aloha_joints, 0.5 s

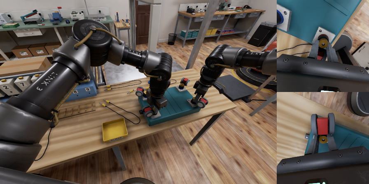R joints 106 22 -126 75 -65 22 82, 624 -267 107, 0 0 -100, -87 49 0, 25. L joints 106 -5 -114 88 -65 16 -46, 502 -16 107, 0 0 -100, -76 -65 0, 24. Torso joints 703. Base. Camera 131 13 602, 70 11 -70, 16 -99 0
[1.842, -0.086, -1.994, 1.536, -1.130, 0.283, -0.800, 0.22, 1.844, 0.385, -2.191, 1.303, -1.129, 0.377, 1.438, 0.22, 0.703, 0.000, 0.000, 0.000]

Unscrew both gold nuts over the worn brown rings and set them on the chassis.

[1.793, -0.081, -1.906, 1.513, -1.228, 0.238, 0.200, 0.00, 1.853, 0.365, -2.225, 1.274, -1.103, 0.408, 0.243, 0.00, 0.702, 0.000, 0.000, 0.000]
